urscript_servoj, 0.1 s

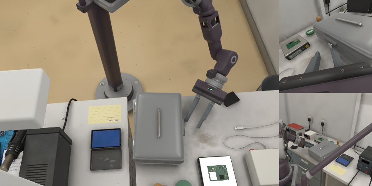R joints -12 91 -9 61 -67 59 -35, 657 -165 39, 13 -86 -48, -99 -15 0, 36. Camera 753 -514 824, -36 35 -87, 74 67 -4
servoj([-0.2047, 1.5848, -0.1561, 1.0581, -1.1692, 1.0264, -0.6037])
rq_move(172)

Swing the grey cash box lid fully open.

servoj([-0.1982, 1.5691, -0.1709, 1.0963, -1.1796, 1.0003, -0.5853])
